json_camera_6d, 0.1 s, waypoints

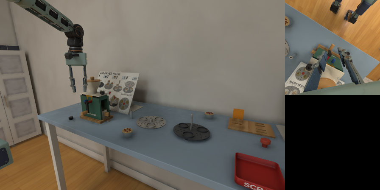R -338 -38 793, -1 97 25, -97 5 -25, 40. Base. Camera 373, -2 -97 -25
{"arm": {"position": [-0.338, -0.038, 0.793], "rotation": [0.252, 0.249, -0.935, -0.968, 0.050, -0.247], "gripper": 0.040}, "base": [0.000, 0.000, 0.000]}

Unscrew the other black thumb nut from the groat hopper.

{"arm": {"position": [-0.243, -0.072, 0.829], "rotation": [0.778, 0.352, -0.521, -0.604, 0.186, -0.775], "gripper": 0.040}, "base": [0.001, 0.000, 0.000]}
